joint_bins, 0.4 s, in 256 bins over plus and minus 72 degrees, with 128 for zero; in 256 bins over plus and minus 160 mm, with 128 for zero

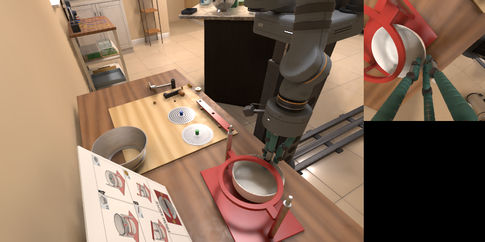R joints -5 -57 64 100 -21 15 -96, 418 348 47, 9 2 -100, -16 -99 -4, 19. Torso joints 863. Camera 785 586 533, -30 -71 -63, -89 44 -7

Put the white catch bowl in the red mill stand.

128 128 126 129 128 128 128 56 128
